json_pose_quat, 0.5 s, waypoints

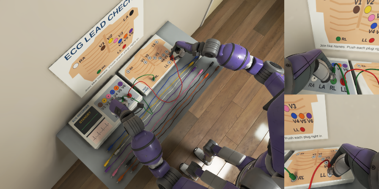R 614 -236 95, 21 53 -82, 93 -37 0, 1, tips 13 34 125, 16 56 126, 7 45 63, -10 44 56. L 651 118 110, 25 -51 -83, -93 -37 -5, 0, tips 14 -36 124, 16 -57 125, 7 -45 63, -10 -43 56. Base. Camera 401 243 1054, 20 -21 -96, -75 -66 -1
{"right": {"position": [0.614, -0.236, 0.095], "rotation": [0.166, -0.789, -0.537, -0.247], "gripper": 0.001, "thumb": [0.013, 0.034, 0.125], "index": [0.016, 0.056, 0.126], "middle": [0.007, 0.045, 0.063], "ring": [-0.010, 0.044, 0.056]}, "left": {"position": [0.651, 0.118, 0.110], "rotation": [0.144, 0.788, -0.541, 0.258], "gripper": 0.000, "thumb": [0.014, -0.036, 0.124], "index": [0.016, -0.057, 0.125], "middle": [0.007, -0.045, 0.063], "ring": [-0.010, -0.043, 0.056]}, "base": [0.000, 0.000, 0.000]}

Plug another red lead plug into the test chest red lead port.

{"right": {"position": [0.616, -0.234, 0.082], "rotation": [0.166, -0.790, -0.536, -0.248], "gripper": 0.000, "thumb": [0.015, 0.048, 0.121], "index": [0.018, 0.043, 0.122], "middle": [0.006, 0.045, 0.063]}, "left": {"position": [0.652, 0.115, 0.098], "rotation": [0.150, 0.787, -0.539, 0.261], "thumb": [0.016, -0.046, 0.121], "index": [0.017, -0.047, 0.122]}}
